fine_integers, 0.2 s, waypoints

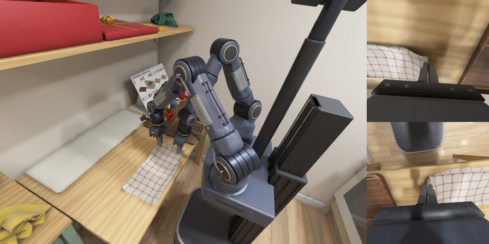R 325 31 826, 6 4 -100, 3 100 4, 3. L 441 30 826, -16 3 -99, -3 -100 -3, 3. Base. Camera 124 631 1472, 26 -77 -58, -91 -39 11
32461,3145,82619,460,30839,574,253,44117,3033,82583,-31001,458,2506,316,0,0,0

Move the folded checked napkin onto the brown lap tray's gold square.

32484,1059,83608,442,30847,-72,324,44251,961,83659,-31417,517,2542,377,-3,-9,-3
